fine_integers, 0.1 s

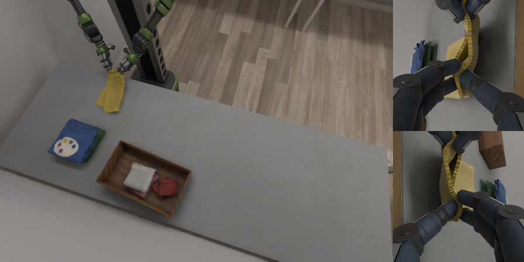R 291 -27 854, 78 53 -34, 41 0 91, 0, tips 0 -7 147, 12 6 147, -12 7 148. L 291 61 855, 78 -53 -34, -41 0 -91, 0, tips 0 7 147, 12 -6 148, -12 -5 148. Base. Camera 887 732 1835, -33 -9 -94, -28 96 1
29148,-2679,85383,12931,18803,14919,0,0,-724,14675,1152,624,14735,-1151,664,14824,29140,6073,85476,-12935,18790,-14875,0,0,732,14672,1151,-588,14776,-1151,-548,14765,0,0,0

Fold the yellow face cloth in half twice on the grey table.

27840,-2662,84062,12943,18827,14912,0,0,771,13979,1151,-469,14248,-1151,-613,14258,27919,6080,84167,-12945,18796,-14880,0,0,-795,13944,1151,623,14236,-1152,563,14262,-6,0,0
